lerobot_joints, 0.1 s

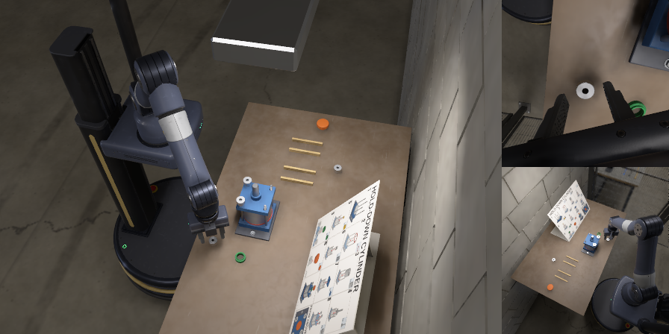R joints 49 45 86 0 49 12, 372 -353 46, 0 0 -100, 87 49 0, 50. Torso joints 532. Base. Camera 755 -1036 1345, -21 58 -78, 96 27 -5
{"j1.pos": 48.7, "j2.pos": 45.4, "j3.pos": 86.0, "j4.pos": 0.2, "j5.pos": 48.6, "j6.pos": 11.8, "grip.pos": 46, "t1.pos": 532.0, "forward.pos": 0.0, "left.pos": 0.0, "turn_left.pos": 0.0}

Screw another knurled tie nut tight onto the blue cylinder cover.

{"j1.pos": 48.6, "j2.pos": 47.1, "j3.pos": 86.2, "j4.pos": 0.2, "j5.pos": 46.7, "j6.pos": 11.8, "grip.pos": 46, "t1.pos": 532.1, "forward.pos": 0.0, "left.pos": 0.0, "turn_left.pos": 0.0}
